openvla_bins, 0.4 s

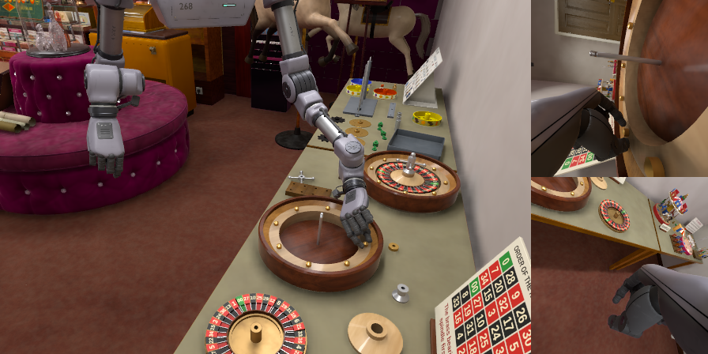R -398 -21 910, -33 68 65, 41 72 -55, 10, tips 15 29 124, 22 64 126, 5 44 74, -11 40 66, -27 38 59. L 266 169 938, 45 88 -16, 62 -17 76, 8, tips 13 -30 124, 22 -64 126, 5 -43 66, -12 -42 58, -27 -39 53. Base. Camera 686, 2 -86 -51

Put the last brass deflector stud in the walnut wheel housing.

128 128 128 128 128 128 26 128 128 128 128 128 128 128 128 128 128 128 128 128 128 128 128 117 122 128 128 128 35 128 128 128 128 128 128 128 128 128 128 128 128 128 128 128 128 128 128
